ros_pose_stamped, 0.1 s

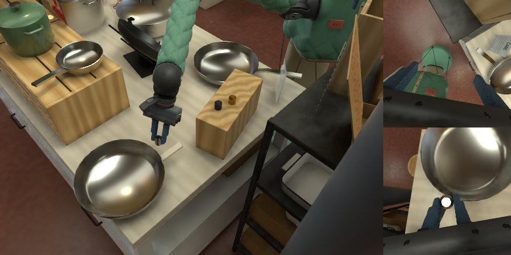R 864 -817 153, 38 -17 -91, -41 -91 0, 25. L 437 -86 385, 0 0 -100, 0 -100 0, 110. Camera 1481 -692 950, -64 -2 -77, -2 100 -1
right_pose: {position: {x: 0.8642, y: -0.8169, z: 0.1535}, orientation: {x: 0.956, y: -0.203, z: 0.208, w: 0.044}}
right_gripper: {position: 0.0247}
left_pose: {position: {x: 0.4374, y: -0.0858, z: 0.3850}, orientation: {x: -1.000, y: 0.000, z: 0.001, w: 0.001}}
left_gripper: {position: 0.1100}

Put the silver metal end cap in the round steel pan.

right_pose: {position: {x: 0.8979, y: -0.8495, z: 0.1199}, orientation: {x: 0.955, y: -0.203, z: 0.212, w: 0.045}}
right_gripper: {position: 0.0004}
left_pose: {position: {x: 0.4375, y: -0.0856, z: 0.3850}, orientation: {x: -1.000, y: 0.000, z: 0.001, w: 0.001}}
